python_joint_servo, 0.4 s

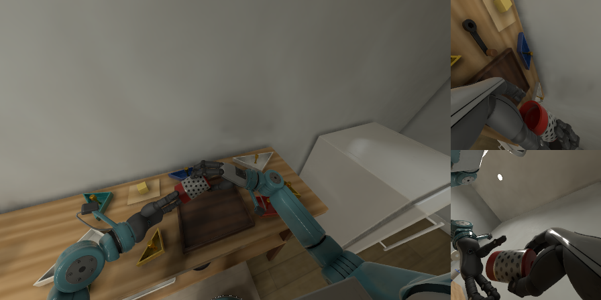R joints 13 16 -16 103 121 -55 -83, 409 -14 225, 19 93 -30, 7 29 95, 52, tips 15 11 124, 21 79 125, 4 77 125. L joints -6 12 -10 133 53 -58 113, 391 47 207, 29 -92 26, -54 7 84, 96, tips 15 12 123, 21 -106 124, 4 -106 125. Torso joints 379. Base. Head -14 41. Camera 127 -20 583, 73 -18 -66, -24 -97 0
right.servo_j([0.224, 0.276, -0.287, 1.800, 2.110, -0.965, -1.446])
right.gripper.move(0.052)
right.move_thumb(0.015, 0.011, 0.124)
right.move_index(0.021, 0.079, 0.125)
right.move_middle(0.004, 0.077, 0.125)
left.servo_j([-0.113, 0.212, -0.169, 2.323, 0.927, -1.019, 1.968])
left.gripper.move(0.096)
left.move_thumb(0.015, 0.012, 0.123)
left.move_index(0.021, -0.106, 0.124)
left.move_middle(0.004, -0.106, 0.125)
torso.move(0.379)
base.move(0.000, 0.000, 0.000)
head.move(-0.245, 0.716)

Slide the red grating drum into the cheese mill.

right.servo_j([0.224, 0.277, -0.286, 1.800, 2.111, -0.966, -1.445])
right.gripper.move(0.037)
right.move_thumb(0.017, 0.039, 0.119)
right.move_index(0.020, 0.060, 0.121)
right.move_middle(0.004, 0.069, 0.123)
left.servo_j([-0.084, 0.232, -0.169, 2.304, 0.964, -1.029, 1.946])
left.gripper.move(0.072)
left.move_thumb(0.015, -0.005, 0.124)
left.move_index(0.021, -0.088, 0.125)
left.move_middle(0.004, -0.089, 0.125)
